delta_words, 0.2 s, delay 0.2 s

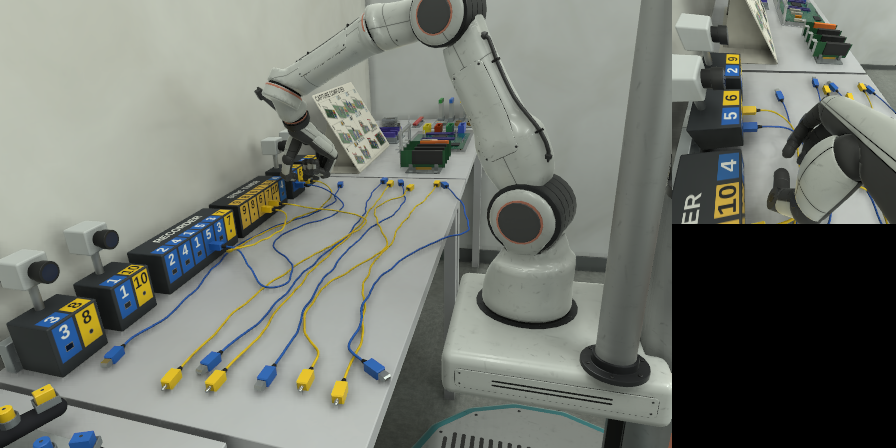R -127 352 1249, -36 92 15, 74 18 65, 8, tips 24 46 154, 25 88 157, 9 61 104, -14 57 90, -31 57 83. Base. Camera 429, -3 36 93, 100 8 0

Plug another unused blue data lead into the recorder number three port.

R right 24 down 4 away 41 tipaway 1 cw 17 tipright 2 open 1t500500500i500499500m500501502r500500502l501499501 B500500500
